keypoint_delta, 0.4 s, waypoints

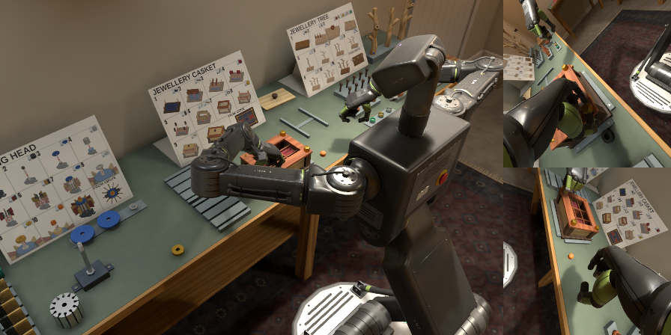R 357 996 1352, -1 100 2, -100 -1 -2, 16, tips 17 25 107, 17 69 108, 7 43 74, -10 40 66, -22 39 60. L 47 1044 1137, -2 100 -1, -85 -3 -53, 14, tips 19 -27 107, 18 -67 108, 7 -44 67, -10 -42 59, -22 -41 53. Base. Camera 1125, -1 67 75, 100 1 0

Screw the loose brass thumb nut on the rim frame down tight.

R500500502505501499496501499t500500500i500501500m500500499r500500500l500500500 L499500500513500484492499516t499499500i499500500m500501507r500500505l500501505 B500500500
